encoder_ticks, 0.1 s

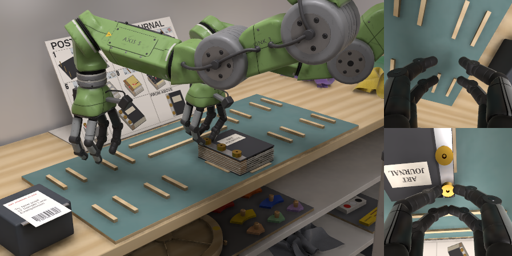R joints -35 4 23 76 134 121 87, 461 45 65, 12 -1 -99, 6 100 0, 14, tips 17 -15 145, 18 15 145, -18 6 142, -18 -4 141. L joints 18 -16 71 43 42 -121 -48, 481 330 110, 0 0 -100, -32 95 0, 32, tips 18 24 147, 18 -24 146, -18 -24 147, -18 24 146. Torso joints 776. Base. Camera -496 939 626, 69 -62 -38, -67 -74 -2
1650,2095,2306,2918,3575,3420,3033,14,17,-15,145,18,15,145,-18,6,142,-18,-4,141,2256,1868,2853,2542,2524,667,1505,32,18,24,147,18,-24,146,-18,-24,147,-18,24,146,776,0,0,2048

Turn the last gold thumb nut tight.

1645,2107,2290,2916,3547,3440,3204,0,18,7,134,18,-17,128,-18,-16,129,-18,16,129,2256,1869,2853,2541,2524,666,1505,32,18,23,147,18,-25,147,-18,-23,147,-18,23,146,776,0,0,2048
